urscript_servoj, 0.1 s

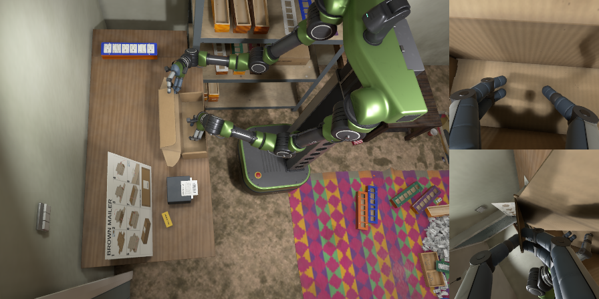R joints 15 23 60 121 -70 98, 708 -158 976, 40 90 -18, -45 2 -89, 0, tips 0 -12 145, 12 3 144, -12 3 144. L joints -20 14 87 31 -71 96, 614 -6 828, 39 4 -92, -5 -100 -7, 58, tips 0 38 145, 12 -36 146, -12 -37 146. Torso joints 628. Base. Camera 731 596 2367, -17 -30 -94, -98 13 13
servoj([0.2558, 0.4018, 1.0463, 2.1068, -1.2236, 1.7043]) # right
rq_move(255) # right
set_thumb([0.000, -0.012, 0.145]) # right
set_index([0.012, 0.003, 0.144]) # right
set_middle([-0.012, 0.003, 0.144]) # right
servoj([-0.3458, 0.2392, 1.5200, 0.5357, -1.2463, 1.6733]) # left
rq_move(138) # left
set_thumb([0.000, 0.038, 0.145]) # left
set_index([0.012, -0.036, 0.146]) # left
set_middle([-0.012, -0.037, 0.146]) # left
set_torso([0.628])
set_base([0.000, 0.000, 0.0000])

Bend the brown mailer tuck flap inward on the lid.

servoj([0.2563, 0.4002, 1.0429, 2.1045, -1.2215, 1.7059]) # right
set_thumb([0.000, 0.010, 0.134]) # right
set_index([0.012, -0.003, 0.141]) # right
set_middle([-0.012, -0.013, 0.135]) # right
servoj([-0.3449, 0.2393, 1.5165, 0.5393, -1.2434, 1.6718]) # left
set_thumb([0.000, 0.039, 0.145]) # left
set_index([0.012, -0.037, 0.146]) # left
set_base([0.000, 0.000, 0.0003])
